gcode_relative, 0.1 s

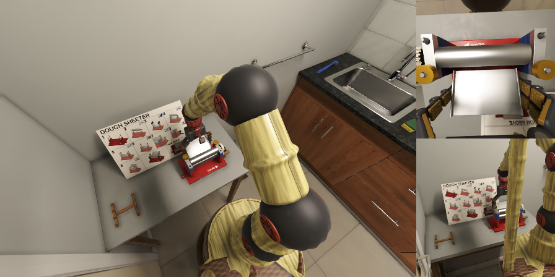R 507 79 953, -7 -2 -100, -20 98 0, 131. Base. Camera 46 171 1731, 54 -18 -82, -31 -95 0

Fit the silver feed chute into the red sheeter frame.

G91 G1 X-0.4 Y0.3 Z-1.6 A-0.1 B0.1 C0.0 S132.0
